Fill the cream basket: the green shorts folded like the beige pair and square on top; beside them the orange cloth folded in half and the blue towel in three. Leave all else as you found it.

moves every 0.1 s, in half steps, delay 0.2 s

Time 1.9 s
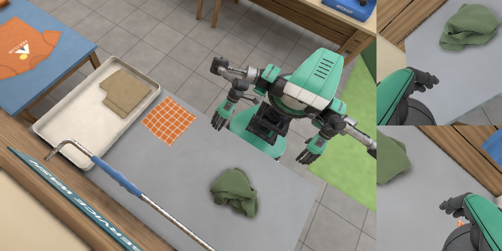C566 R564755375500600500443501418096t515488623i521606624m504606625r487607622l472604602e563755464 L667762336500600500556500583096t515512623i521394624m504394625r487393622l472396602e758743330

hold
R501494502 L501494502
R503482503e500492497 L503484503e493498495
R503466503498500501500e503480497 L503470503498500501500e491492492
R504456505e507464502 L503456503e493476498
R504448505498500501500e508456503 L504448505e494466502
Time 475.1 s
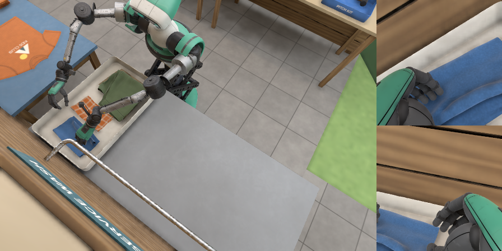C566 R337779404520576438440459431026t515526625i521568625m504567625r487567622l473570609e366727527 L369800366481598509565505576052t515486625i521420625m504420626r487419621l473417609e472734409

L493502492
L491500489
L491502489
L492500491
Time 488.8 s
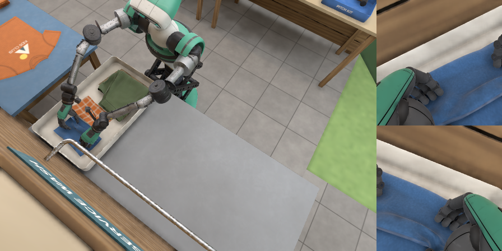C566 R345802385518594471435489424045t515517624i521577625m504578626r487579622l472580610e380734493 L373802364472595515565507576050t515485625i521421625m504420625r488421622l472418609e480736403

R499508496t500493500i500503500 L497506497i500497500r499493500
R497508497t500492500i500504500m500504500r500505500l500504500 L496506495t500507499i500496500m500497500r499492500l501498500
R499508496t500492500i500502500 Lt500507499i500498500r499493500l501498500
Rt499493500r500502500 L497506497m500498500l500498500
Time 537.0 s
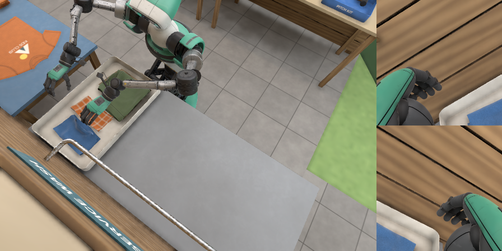C566 R348746410485587453445453431072t515503625i521591626m504590626r487591622l473590609e368711533 L395747373459587474556547569072t515496624i521410625m504410625r487409622l473409608e513704397

R501456523487500509500t501496500i500503500m500503500r500503500l500504498 L521456506488500511500t500503500i500498500m500498500r500498500l500498499e525494502
R500462521488502508500t501494500i500506500m500506500r500506500l499506497 L519460507488500508500t500507500i500494500m500493500r500493500l500494497e523496501
R500466518491502508500l499504498 L517464507490500506500t501502500i500498500m500497500r500497500l500497499e523496501
R500472516492500507500t500495499i500505499m501506499r500506500l500504498 L512472505492500507500t501506499i499495500m500493500r500494500l500495498e517498501
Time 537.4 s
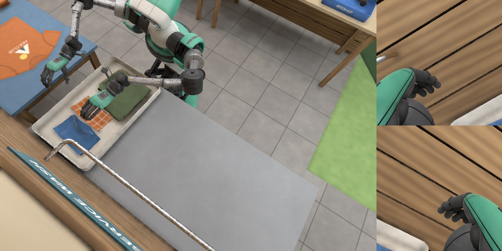C566 R348736415477580444449441437088t515495625i521598626m503598626r487598622l472598605e367712542 L399736374451580465551558563086t514504624i521403626m504403625r487402622l472403606e520702397

R499476511494500505500 L511476504494502505500t500503500m500497500r500497500l500498499
R501482507495500504500t500495499i500504499m500505500r500505500l500503498 L508484503495502504500t500506499i500494499m500494500r500494500l500496498
R501490504i500503499 L504490502497500503500
R500496503 L501496502
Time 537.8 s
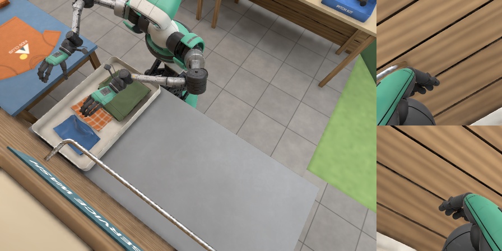C566 R348731417474576441451437440096t515491624i521603625m504603625r487604622l472602603e368713545 L401731375448577462549563560096t515509624i521397625m504398625r487397622l472399604e523702397

Rl500501500
hold
hold
hold
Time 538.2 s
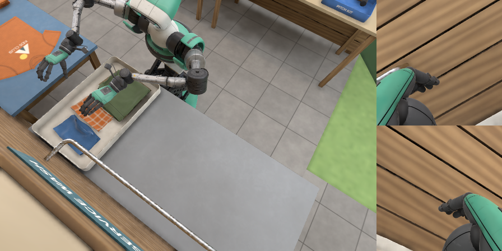C566 R348731417474576441452436440096t515488623i521601626m504606625r487607622l472605602e368713546 L401731375448576461549564560096t515512623i521396625m503394625r487393622l472396602e524702397

hold
hold
hold
hold
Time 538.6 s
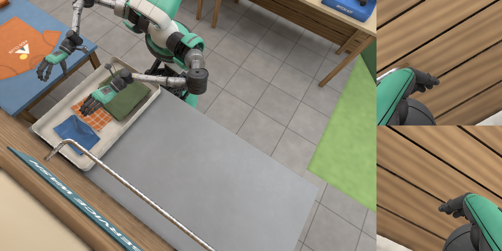C566 R348731417474576441452436440096t515488623i521601626m504606625r487607622l472604602e368713546 L401731375448576461549564560096t515512623i521396625m503394625r487393622l472396602e524702397

hold
hold
hold
hold
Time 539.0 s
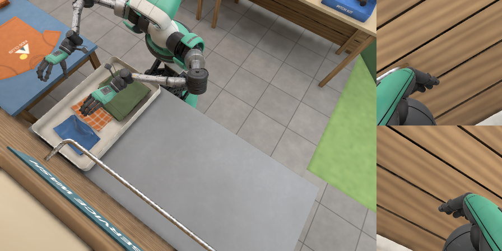C566 R348731417474576441452436440096t515488623i521601626m504606625r487607622l472604602e368713546 L401731375448576461549564560096t515512623i521396625m503394625r487393622l472396602e524702397

done
